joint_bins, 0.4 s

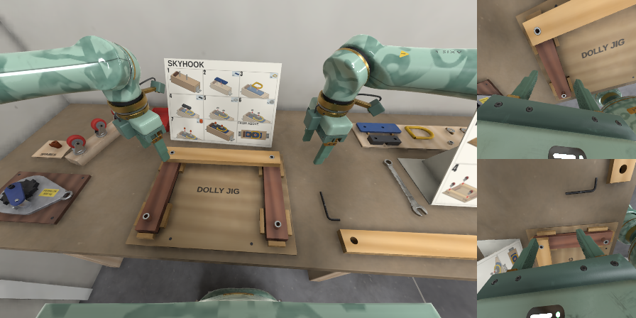R joints 111 44 -104 107 -112 100 -65, 458 -201 165, -1 0 -100, -100 -9 1, 75. L joints 109 49 -101 110 130 -103 56, 450 221 168, 0 0 -100, -59 -81 0, 71. Torso joints 354. Base. Head 0 50. Camera 137 0 501, 64 0 -77, 0 -100 0

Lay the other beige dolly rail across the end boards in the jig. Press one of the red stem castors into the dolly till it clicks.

128 128 128 128 128 128 127 173 128 127 128 128 128 128 128 164 128 123 176 84 128 128
